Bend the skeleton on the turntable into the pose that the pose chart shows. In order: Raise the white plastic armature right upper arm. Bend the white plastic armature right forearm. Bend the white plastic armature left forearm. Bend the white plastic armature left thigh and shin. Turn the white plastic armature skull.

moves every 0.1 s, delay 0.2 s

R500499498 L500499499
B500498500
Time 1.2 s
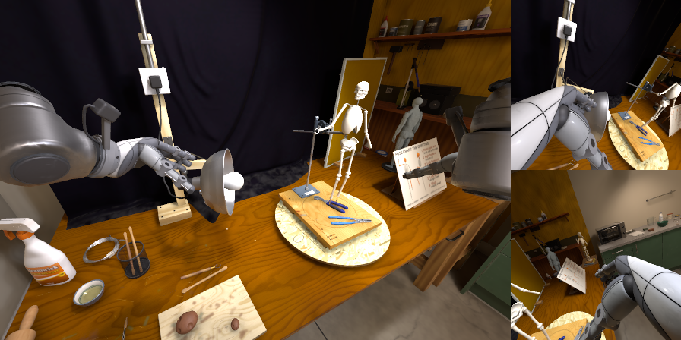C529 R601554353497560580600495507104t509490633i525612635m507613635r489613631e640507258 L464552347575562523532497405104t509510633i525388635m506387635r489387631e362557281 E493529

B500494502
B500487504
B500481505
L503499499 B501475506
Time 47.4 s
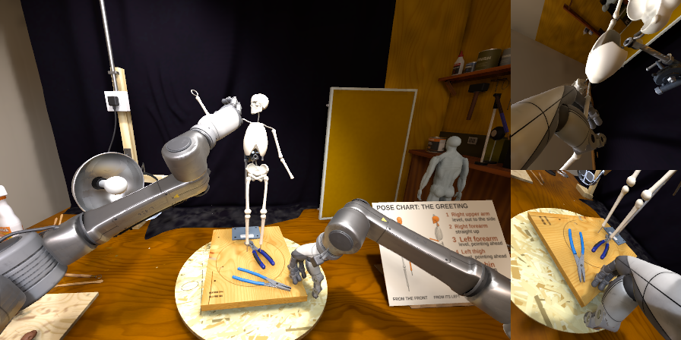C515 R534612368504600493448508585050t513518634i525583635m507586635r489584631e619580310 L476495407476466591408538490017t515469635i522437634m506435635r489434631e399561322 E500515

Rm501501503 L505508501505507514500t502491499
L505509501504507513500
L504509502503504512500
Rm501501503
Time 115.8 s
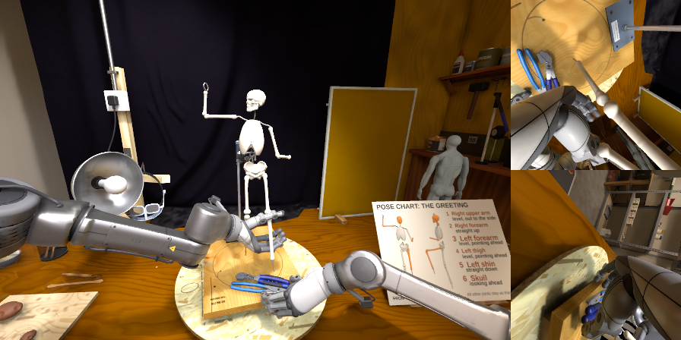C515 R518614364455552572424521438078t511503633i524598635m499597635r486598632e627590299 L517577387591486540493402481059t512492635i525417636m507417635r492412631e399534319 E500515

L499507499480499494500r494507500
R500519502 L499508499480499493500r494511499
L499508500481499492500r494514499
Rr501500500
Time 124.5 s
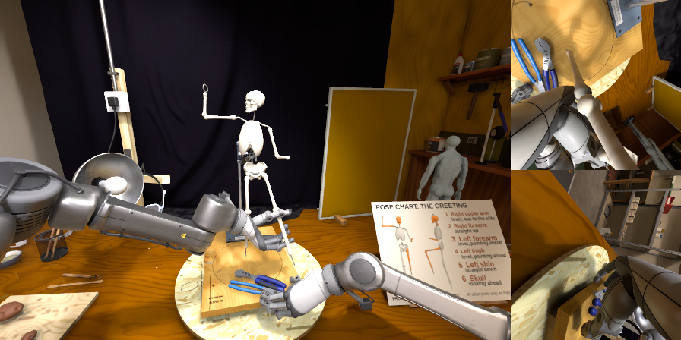C515 R518615365455552573424520439080t511503633i525596635m494604634r485595632e627590299 L523577388596489527492401491044t511496635i525417636m505454621r494412634e407528321 E500515

R500518501m524495502 L487509504486505500500
Rm524494502 L486509503486505501500
L486508503486505501500
Rm523494502 L485508502486506501500
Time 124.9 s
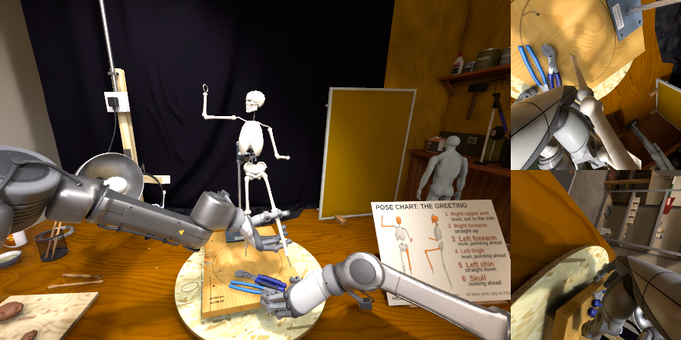C515 R518615365455552573424520439080t511503633i525598635m495602635r485594632e627590299 L521578387596495527497400493044t511496635i525417636m505455621r494412635e408523320 E500515

Rm523493501 L485508502486505501500e513486498
L485508502487505501500
Rm523492501 L485507502487504501500
L485507501487504502500
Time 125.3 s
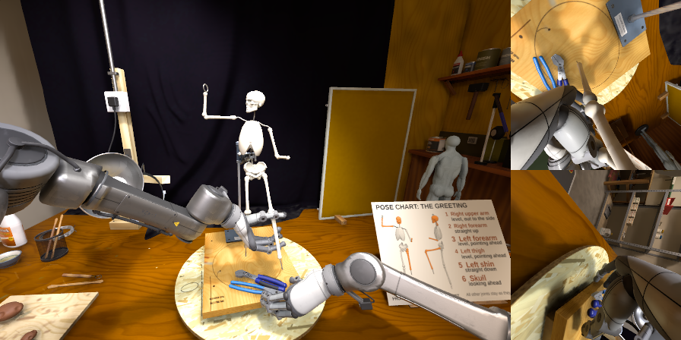C515 R518615365455552573424520438080t511503633i525598635m495601635r485593632e627590299 L517579385597504523505400496044t511496635i525417636m505455621r493412635e412514317 E500515

L485506501487504501500
Rm522493502 L485506502487503501500
L486506502488502501500
L488507503488502499500e500506504
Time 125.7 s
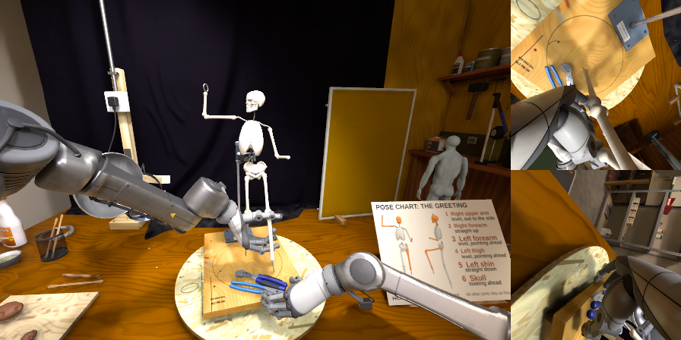C515 R518615365455552573424521438079t511503633i525598635m495599634r485592632e627590299 L513579384597513519513401499045t511497635i525417636m505455621r493412635e415508315 E500515

L490507504488502498500e497511506
hold
L492507505
Rm522493502
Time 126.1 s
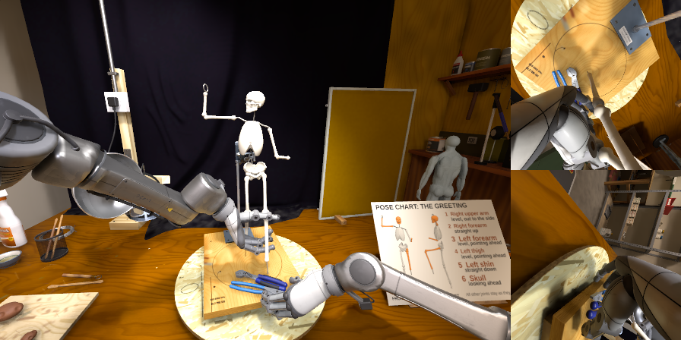C515 R518615365455552573424521438079t511503633i525598635m496598635r485592632e627590299 L511579382597518516518402500045t511497635i525417636m505455621r493413635e416506314 E500515

hold
Lm500498503
Lm500496505
Lm500495506
Lm500496504r494514500
Lm500499501
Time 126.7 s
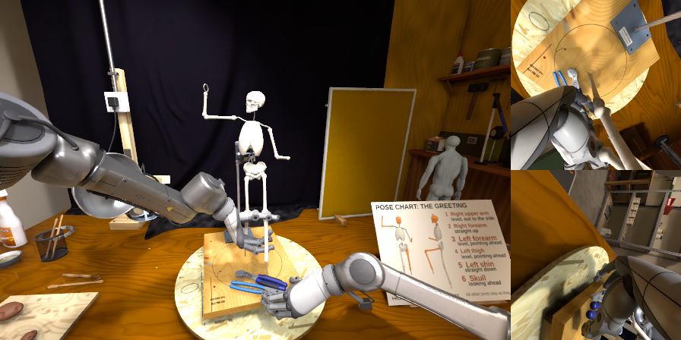C515 R518615364455552573424521438078t511503633i525598635m496598635r485592632e627590299 L511579382597519516519402500045t511496635i525417636m505453624r493413635e416506314 E500515

Lm500503497
hold
hold
hold
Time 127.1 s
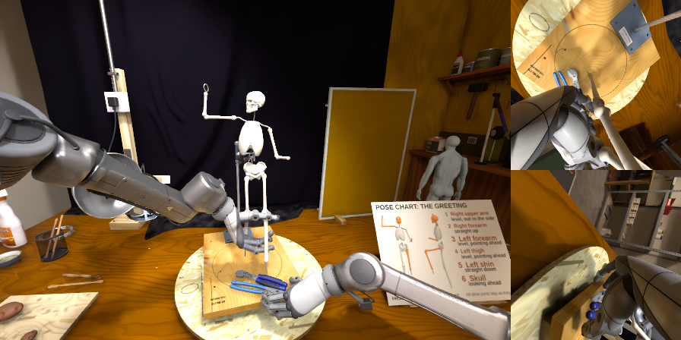C515 R518615364455552573424521438078t511503633i525598635m496598635r485592632e627590299 L511579382597519516519402501046t511496635i525417636m505451626r493412635e416506314 E500515

Lm500503497
Lm500504495
Rm522495501 Lm500505494
Lm500505494
Lm500506495
Rm522496502 L495507505490497495500m500506496
L496506506490495493500
L499506506491492491500
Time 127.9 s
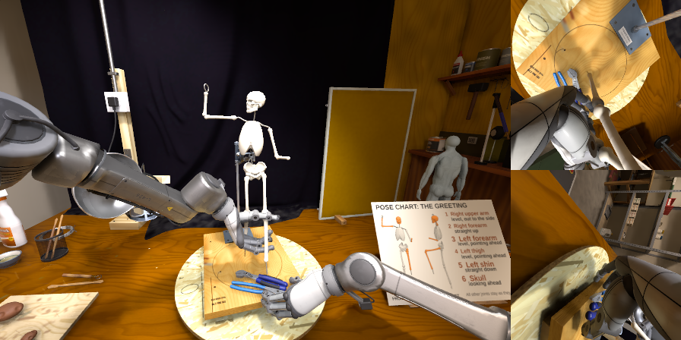C515 R518615364455552573424521438078t511503633i525598635m496597634r485592632e627590299 L511579383597519516519402500045t511496635i525417636m505453623r493412635e416506314 E500515

Rm521500502 L501505506492490490500
Rm520505503 L501505506492489489500m500498502
Rm518511503 L501505505493489489500m500496504
Rm517518504r502501500 L501504504494489489500t504475500m500495505
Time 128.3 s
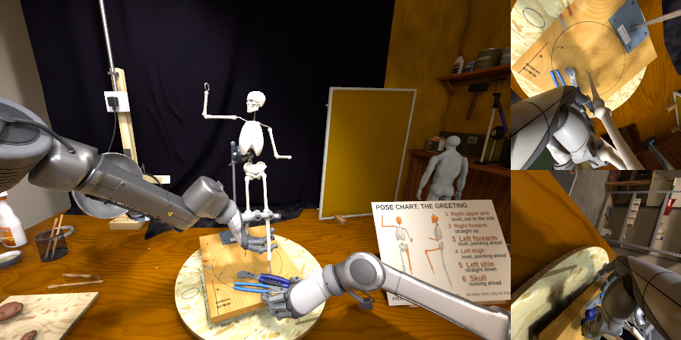C515 R518615364455552573424521438071t511503633i525598635m501584633r486598631e627590299 L513578384595514527514401500043t511495635i525417636m505455622r493412635e414507314 E500515

Rm516523504 L501504504493491489500t504477500
Rm518528504 L500505502491494489500t504478500m500501499
R500520502m518532504 L499505500489497490500r494514500
R499519502m519535503 L499505498488498490500
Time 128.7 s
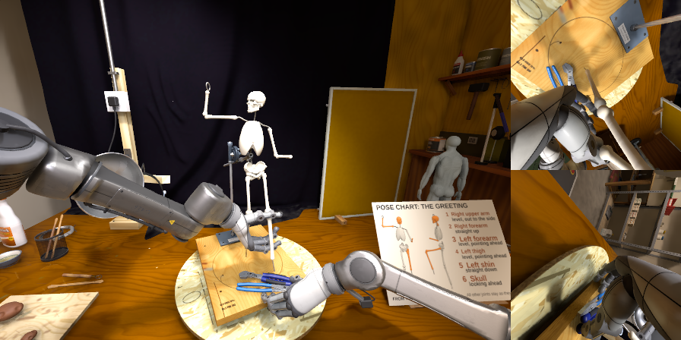C515 R518614364456552573424522438068t511503633i525598635m506578632r488599631e627589299 L514578386592508539509400499044t511493635i525417636m505450627r493412635e412509314 E500515

Rm519536501 L499505498487498489500
Rm519539500 L499505497487499488500
R499520501m519542498 L500505496486498488500m500501499
R499520501m519542497 L500505496484498488500m500502498
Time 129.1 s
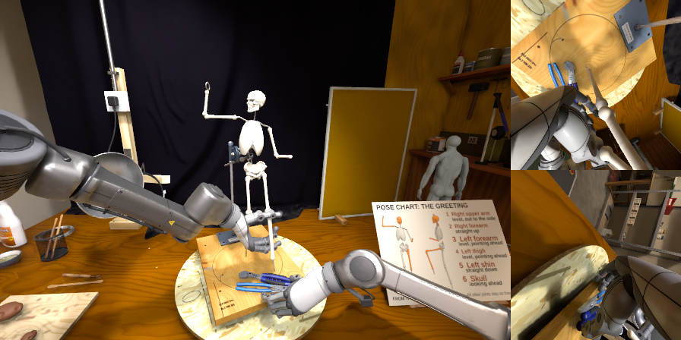C515 R518614364456553573424522438070t511503633i525598635m507582633r489599631e627589299 L514578385592507539507400501043t511493635i525417636m505452625r496410635e411510314 E500515

R499520500m519541496 L500505496483498488500m500503497
R499519500m519540496 L501505496m500503497r491518500
R499519499m519539496 L501505496483497487500
R499519499m519537496 Lm500502499
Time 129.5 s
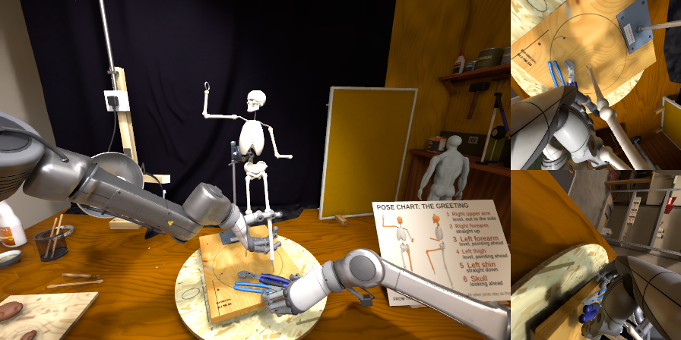C515 R518613365456552573424521439075t511503633i525600635m507590632r489599631e627589299 L514578384592507538507400502042t511493635i525417636m505454623r496409635e410510314 E500515

Ri499497500
R499518498i499496500 L501505496
hold
Ri499495501 L502505496482497489500
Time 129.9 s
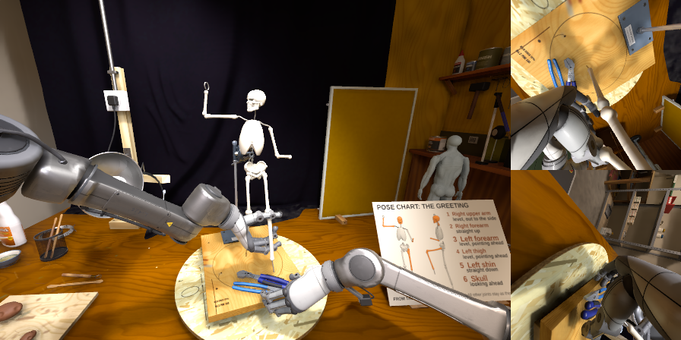C515 R518613365456553573424521439079t511503633i525602635m506595632r489599631e627588299 L514578384593506537506400501042t511494635i525417636m505455622r496409634e410511314 E500515

Ri499494501
Rm521531496
Ri500493501m521531497 L502505496481496489500
Ri500492501m522530497 L501505495480495489500
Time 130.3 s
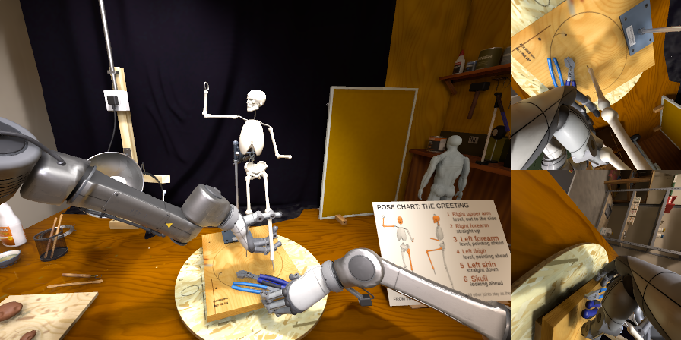C515 R518613365456553573424521439079t511503633i525602635m505596632r489599631e627588299 L514578384592505538505400501042t511494635i525417636m505455622r496409634e409512314 E500515

L501505494479495489500
R500517499i499492501m522529497 L502505494478495489500
Rm522528497 L503505493477494489500
Rm522527497 L503505492477494488500
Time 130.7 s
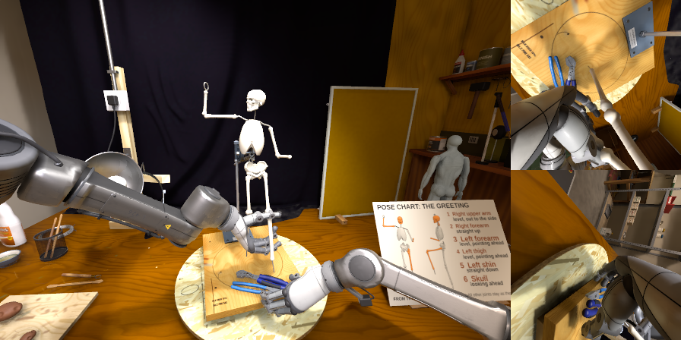C515 R518613364456553573424521439079t511503633i526600635m504598633r488599631e627588299 L514578383591504541504400502042t511494635i525417636m505455622r496409634e408512313 E500515

Ri498492500m522526497 L504504491476496488500
Rm521525498 L505503489474497488500
Ri498491500m521524498 L506502487473497487500
R501517499m521523499 L507502486472498487500m500497502
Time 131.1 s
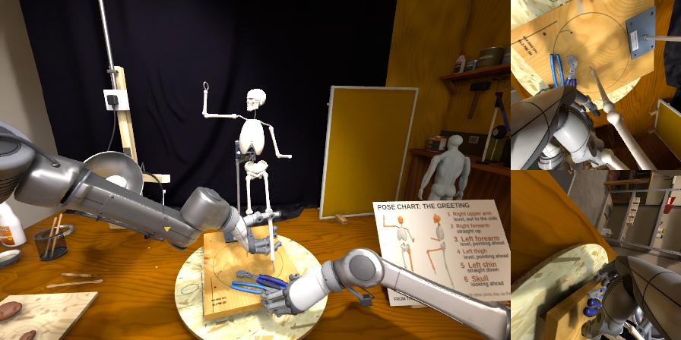C515 R518613364456553572424521438080t511503633i525600635m503599633r488599631e627588298 L514578383590503543503400502042t511494635i525417636m505455623r496408634e407512313 E500515

Ri499491501m522522499 L507502487472498487500m500496503
Ri499491501m522521499 L506502488m500495504
Ri499491501m522519499 L506502489
R501518500i499490501 L506502489473497489500m500499501
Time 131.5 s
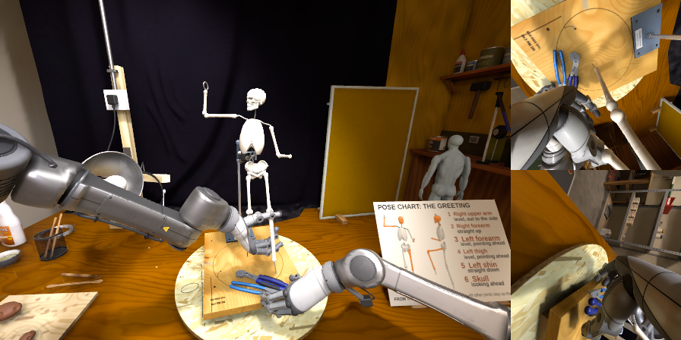C515 R518614363456553572424521438081t511503633i525600635m501601634r488599631e627588298 L514577381590502543500400505043t511494635i525417636m505452625r496408634e406513312 E500515

Rm523517499 Lm500503497
Rm523516499 L506502489474497489500
R501517500 L507502488473498488500
Rm523515500 L507501486472498488500
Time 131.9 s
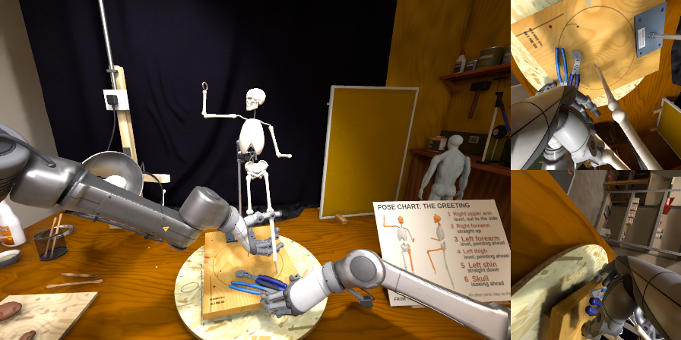C515 R518614363455553572424520438081t511503633i525599635m500602634r487599631e627589298 L515576381590502543499400507043t511493635i525417636m505451625r496407634e406512312 E500515

Rm523514500 L507500486471498489500
Ri499490500 L507501486472497489500
R502518500m523513500 L507501488473497489500
Rm523512500
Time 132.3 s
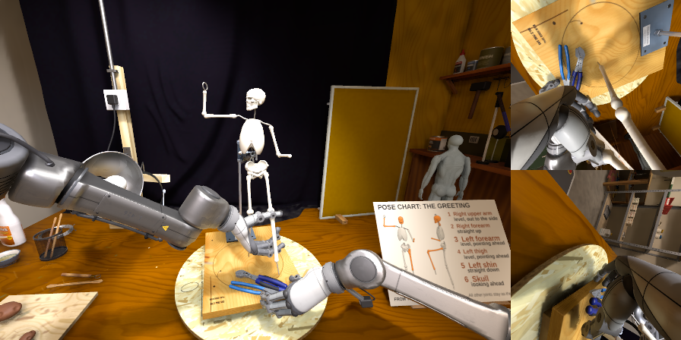C515 R518614363455553572424520438081t511503633i525599636m500602635r487599632e628589298 L515576379591502542497401511043t511494635i525417636m505452624r496407634e406512312 E500515

hold
R501517501m523511501
Ri500492501
Rm523510501 L506502489474500490500e509498503
L506501488473503490500e511497503
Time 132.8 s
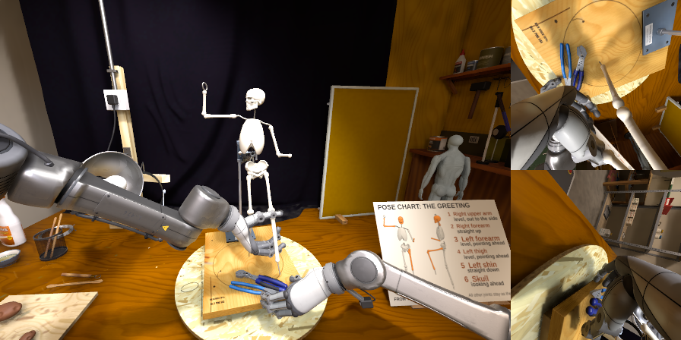C515 R518614363455553572424520438080t511503633i525598635m499601635r487599632e628589298 L515575379590502543496401511043t511494635i525417636m505452624r496407634e406512312 E500515

Rm523510501 L506501488472504489500e511499504
Ri499493500m523509501 L506501488471504490500e512499505
Ri499493500m523507500 L506500489472504491500e514498505
Ri499493500m524505500 L505501490472503493500e515498505
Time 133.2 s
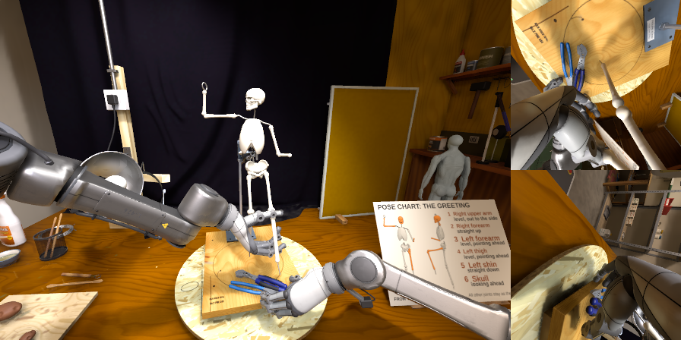C515 R518614363455553572424520438080t511503633i525597636m498602635r486599632e628589298 L516575377593501537495401514044t511494635i525417636m505452624r496407634e406511311 E500515

Rm524503500 L506500490471502494500e516497505
Rm524500501r502501500 L507499489470501494500m500502500e517496505
Ri499490501m524498501 L507498490470500494500m500503499e518495506
R504516500m525495501 L506498490470500495500m500504498e518495506
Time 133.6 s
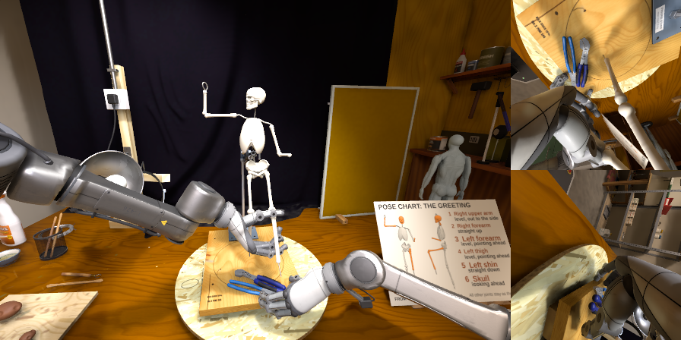C515 R518614363455553572424520438084t511503633i525600635m496607635r486599632e628589297 L516573374596499528493402520044t511494635i525417636m505452624r496407634e406511311 E500515

Ri499489501m525493501 L506497490470501496500m500505497
R504516501m524491501r502501500 L506497490470501496500
R505517501m524490500 L506497491470501496500m500505496
Ri499489501m524488500 L506498492471501497500
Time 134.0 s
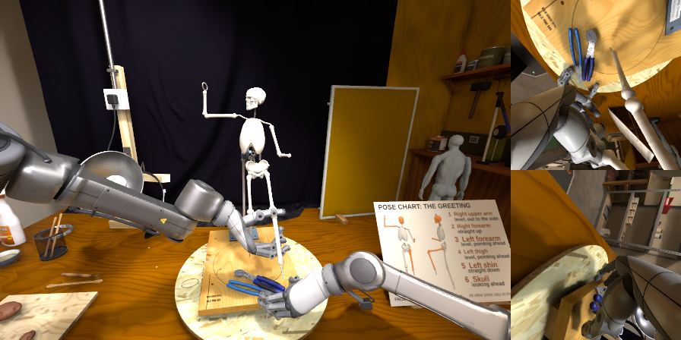C515 R518615363455553572424520438084t511503633i525600635m495607635r485598632e628589297 L517571370597497524491405528044t511495635i525417636m505453625r496406635e406511311 E500515

Rm524487500 L506499493472500498500
Rm524486500 L506500495473500499500m500499500
R505517502m523485500 L506500495473500499500
Rm523484499 L506501496473500499500
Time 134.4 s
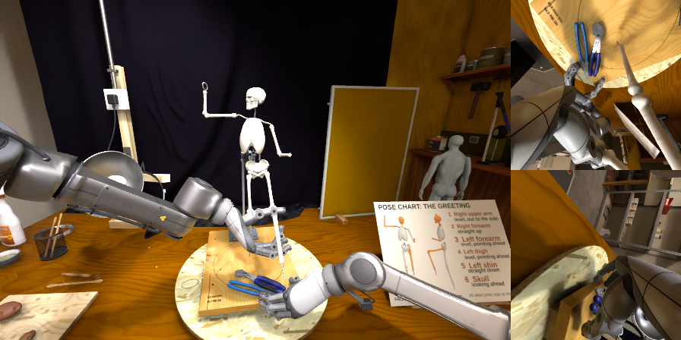C515 R518615363455553572424519438082t511503633i525598635m494605635r484597632e628590297 L517569368598496520489407535045t511496635i525417636m505454624r496406634e406510310 E500515

Rm523483499 L507501496474500499500m500501499
Rm522482499 L507501496474500499500m500502498
R504517502m522482499 Lm500503498
Ri498493500m522481499
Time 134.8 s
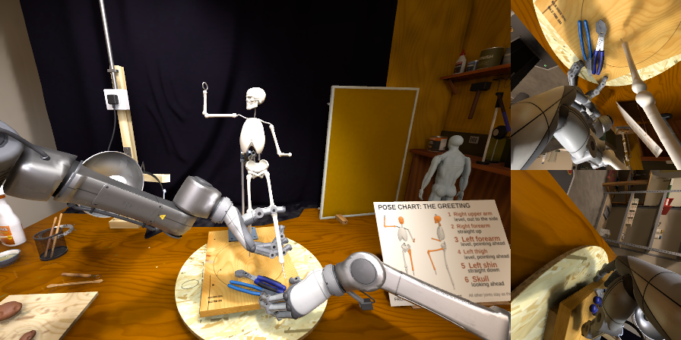C515 R518615363455553572424520438081t511503633i525597636m494604634r484595632e628590297 L517568367598495519488408538045t511496635i525417636m506452625r496406634e406510310 E500515

R505517502m521481499 Lm500501500
Ri498494500m521480499 L506503498m500502499
Ri498495500m521480499
Ri498496501m521479500 L506502497474499500500m499503498
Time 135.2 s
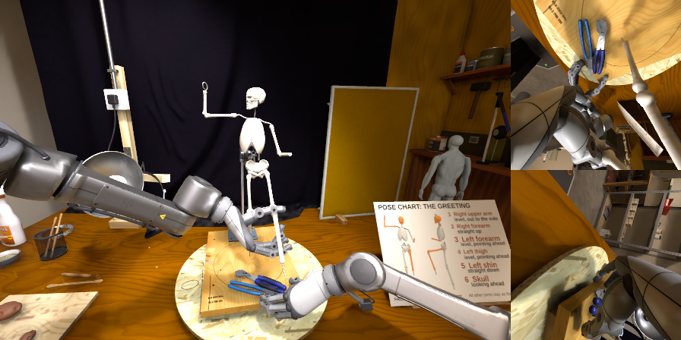C515 R518615362455553572424520438079t511503633i525596635m494602634r484594632e628590297 L517568366598495518488408539045t511496635i525417636m506453624r496406634e406510310 E500515

Ri498497501 L506501496472499499500m499503497
Ri498498501m520478500 L506500495471499499500
L506499495469498499500
Ri498499499m520477499 L506497494468499498500
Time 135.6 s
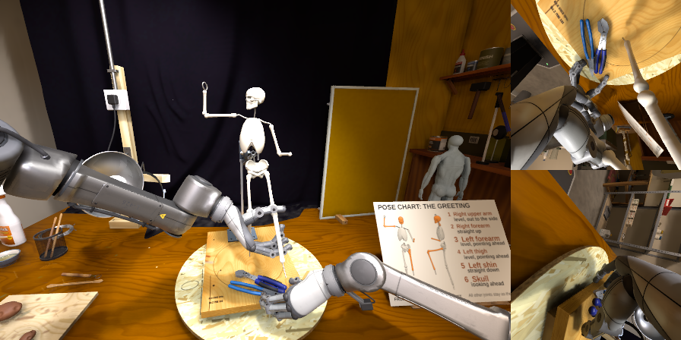C515 R518615362455553572425520437078t511503633i525595636m494601634r484593632e628590297 L517567366598495519488409540045t511497634i525417636m506453624r496406634e406510310 E500515

Rm520477499 L506496494468499497500
Ri498500499m520476499 L506497495469499498500
L505499497470500498500
Ri500501500m519476499 L505499497471500498500
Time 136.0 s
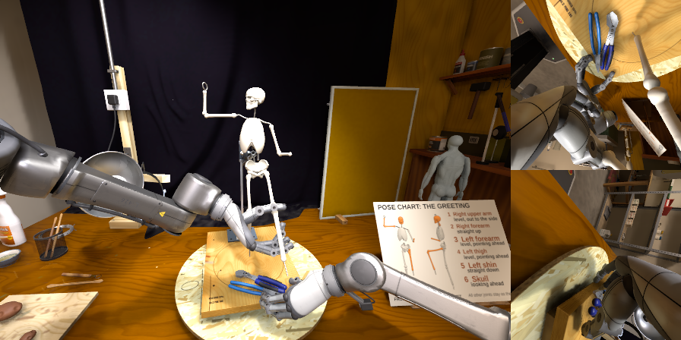C515 R518615363454553572425520437078t511503633i524596635m494601634r484593632e628590297 L517565364598495519487413547046t511497634i525417636m506454624r496406635e406509310 E500515

Rm519475499 L505499498471499499500
Ri501502500 L506500498471499499500e519501509
L506499497471500498500m500500499e518502509
Ri501502500 L505496495469500497500
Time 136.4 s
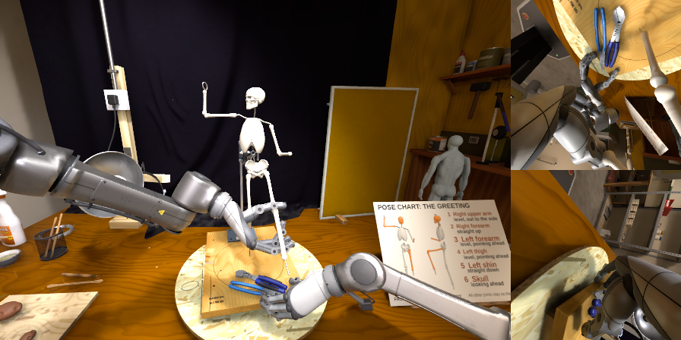C515 R518615363454552572425520437078t511503633i523596635m495599634r484592632e628590297 L517563363598496519486415551046t511497634i525417636m506453624r496405634e406508309 E500515

Rm518476499 L505494494467501497500
L505492493466501497500
L505491493465501497500m499502498e511509510
L505491494465501497500m499502497e510512512
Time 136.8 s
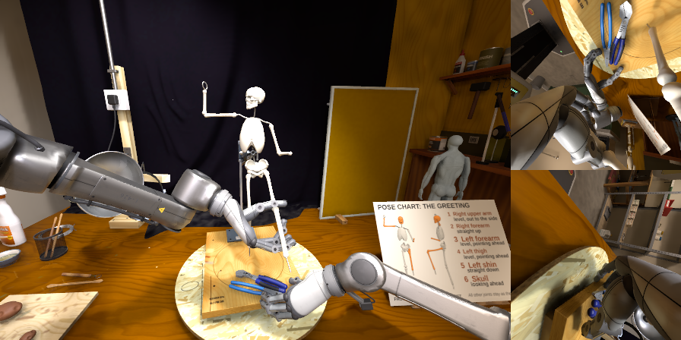C515 R518615363454552572425520437079t511503633i524598635m495599634r485592632e628590298 L518561361598495519486418556046t511497634i525417636m506453624r496405634e407506309 E500515

Rm518476500 L505492494466501497500e510512512
L505493495466501497500m500502499e512510512
L505494496467502498500m500503500e513509512
Rm517480500 L505497497468502498500m500504500e513509512
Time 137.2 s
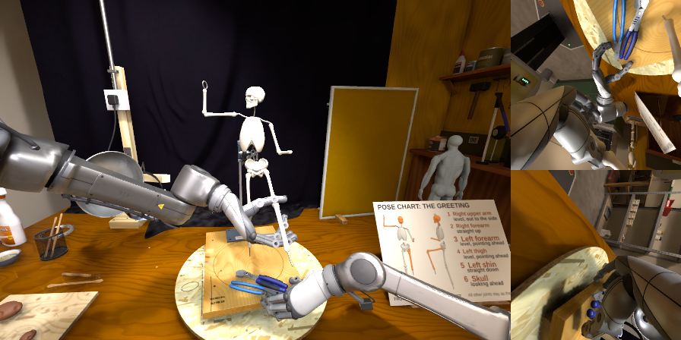C515 R518615363454552572425521437078t511503633i525599635m496596634r485592632e628590298 L518557359598495518484424563046t511497634i525417636m505452623r496405634e405507308 E500515

Rm516483500 L505499498m500506499
Rm515490501 Lm500506497
Rm513498503r502501499 Lm500507495
Rm511504505
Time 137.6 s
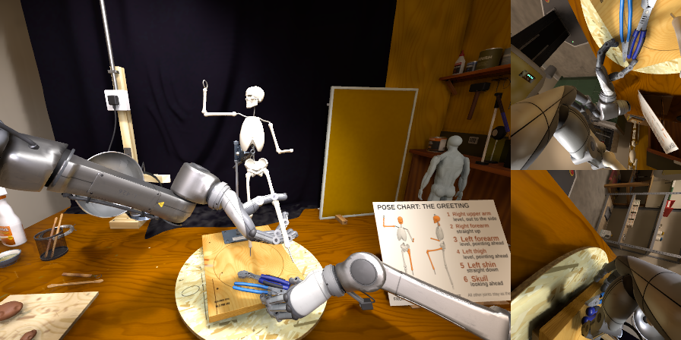C515 R518615363455552572425521437071t511503633i525599635m502582633r486599632e628590298 L518555358598495518484427567047t511498634i525417636m505453626r496406635e405507309 E500515

Rm511510506
R504519504t500501501m511517507r501500500
R504518505m512524507
Rm513528507
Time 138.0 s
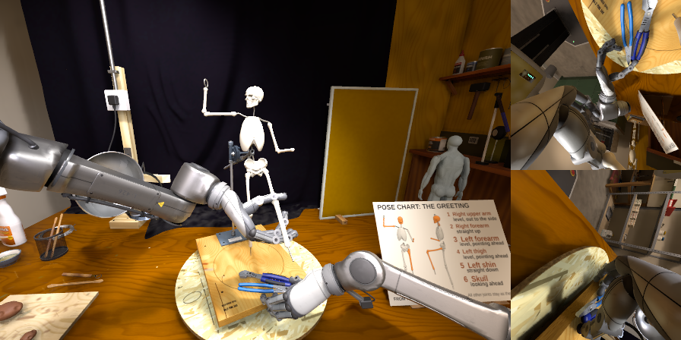C515 R518614363456553572425523438064t511503633i525599635m507568630r488600631e628589299 L518555358598495518484427567047t511498634i525417636m505454625r496407635e405507309 E500515

R503519504m513533507
R502519504m514537506
R502519503m513541505
R502519503m513544504
